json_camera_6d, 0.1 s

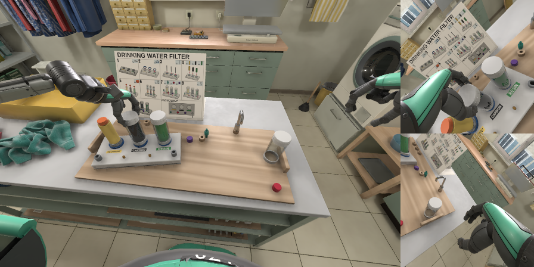R 429 -51 400, 0 66 75, -39 -69 61, 44, tips 15 17 124, 24 76 125, 7 76 126, -10 40 66, -21 39 60. L -251 -58 546, 0 68 73, -28 70 -65, 50, tips 16 -14 124, 24 -79 125, 6 -80 126, -10 -43 56, -22 -42 51. Base. Head 7 45. Camera 1393, -1 -68 -73
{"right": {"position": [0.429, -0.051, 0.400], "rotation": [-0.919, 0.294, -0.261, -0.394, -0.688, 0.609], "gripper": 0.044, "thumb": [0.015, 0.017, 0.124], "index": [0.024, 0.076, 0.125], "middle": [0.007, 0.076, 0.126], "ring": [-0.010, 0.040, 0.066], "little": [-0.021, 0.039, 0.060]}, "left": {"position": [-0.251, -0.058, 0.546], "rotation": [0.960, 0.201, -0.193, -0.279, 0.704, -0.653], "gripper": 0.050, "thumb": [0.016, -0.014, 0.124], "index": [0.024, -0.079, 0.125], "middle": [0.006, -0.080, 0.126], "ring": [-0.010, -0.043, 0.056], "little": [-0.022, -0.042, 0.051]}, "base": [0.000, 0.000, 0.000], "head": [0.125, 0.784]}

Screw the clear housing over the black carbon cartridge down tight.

{"right": {"position": [0.430, -0.051, 0.401], "rotation": [-0.919, 0.295, -0.261, -0.394, -0.688, 0.609], "gripper": 0.045, "thumb": [0.015, 0.016, 0.124], "index": [0.024, 0.076, 0.125], "middle": [0.006, 0.076, 0.126], "ring": [-0.010, 0.040, 0.066], "little": [-0.022, 0.039, 0.060]}, "left": {"position": [-0.252, -0.058, 0.546], "rotation": [0.802, 0.430, -0.414, -0.597, 0.591, -0.543], "gripper": 0.036, "thumb": [0.016, -0.036, 0.121], "index": [0.023, -0.068, 0.124], "middle": [0.006, -0.068, 0.123], "ring": [-0.010, -0.043, 0.055], "little": [-0.022, -0.042, 0.051]}, "base": [0.000, 0.000, 0.000], "head": [0.125, 0.783]}
